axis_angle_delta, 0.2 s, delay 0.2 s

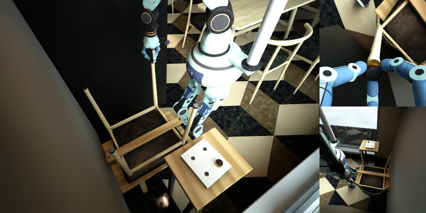R 241 -193 113, 0 0 -100, 97 26 0, 25, tips 0 -19 146, 20 9 146, -18 10 145. Base. Camera 619 564 740, -29 -53 -79, -86 50 -2

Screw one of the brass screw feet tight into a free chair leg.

position: 0.2 0.0 0.0; rotation: 0.00 0.00 -1.00 48.5; gripper: 1.0; thumb: 0.0 1.4 -0.6; index: -1.9 -0.7 -0.9; middle: 1.6 -0.9 -0.9
base: 0.0 0.0 0.0
